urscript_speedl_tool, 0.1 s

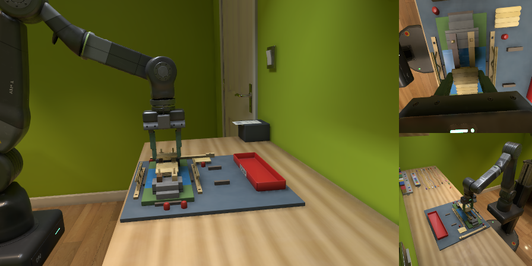R -101 217 774, 0 100 0, 99 0 10, 56. Base. Camera 1148, -1 21 98, 100 4 0

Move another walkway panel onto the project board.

speedl(in_tool([-0.005, 0.080, -0.007, 0.00, 0.00, 0.00]), a=5)
rq_move(148)
set_base([0.000, 0.000, 0.00])
